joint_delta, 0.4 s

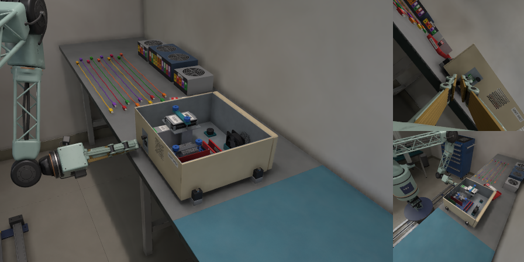R joints -61 77 131 -116 103 -20, 590 403 840, 100 0 -1, 1 -71 71, 12. Torso joints 149. Base. Camera 282 -554 1512, 44 73 -52, 87 -49 5

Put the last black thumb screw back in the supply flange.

R504503504505508444495 B500500500
